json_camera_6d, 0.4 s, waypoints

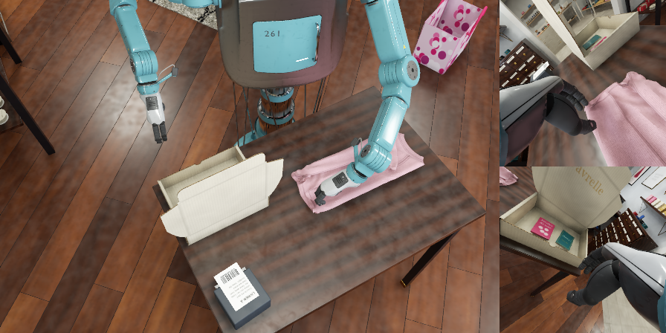R -278 -117 1465, 2 51 86, 13 85 -51, 50, tips 15 14 124, 21 79 125, 4 80 125. L 244 90 1423, 1 44 90, 90 -39 19, 33, tips 15 -23 125, 22 -71 126, 4 -71 126. Base. Camera 1334, -2 -52 -86
{"right": {"position": [-0.278, -0.117, 1.465], "rotation": [0.991, -0.124, 0.051, 0.133, 0.853, -0.505], "gripper": 0.050, "thumb": [0.015, 0.014, 0.124], "index": [0.021, 0.079, 0.125], "middle": [0.004, 0.080, 0.125]}, "left": {"position": [0.244, 0.090, 1.423], "rotation": [-0.433, -0.808, 0.400, 0.901, -0.391, 0.187], "gripper": 0.033, "thumb": [0.015, -0.023, 0.125], "index": [0.022, -0.071, 0.126], "middle": [0.004, -0.071, 0.126]}, "base": [0.000, 0.000, 0.000]}

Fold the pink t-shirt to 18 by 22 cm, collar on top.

{"right": {"position": [-0.278, -0.117, 1.465], "rotation": [0.991, -0.124, 0.051, 0.133, 0.853, -0.505], "gripper": 0.050, "thumb": [0.015, 0.014, 0.124], "index": [0.021, 0.079, 0.125], "middle": [0.004, 0.080, 0.125]}, "left": {"position": [0.220, 0.075, 1.440], "rotation": [-0.441, -0.771, 0.459, 0.898, -0.377, 0.228], "gripper": 0.041, "thumb": [0.015, -0.018, 0.125], "index": [0.022, -0.075, 0.126], "middle": [0.004, -0.075, 0.126]}, "base": [0.000, 0.000, 0.000]}
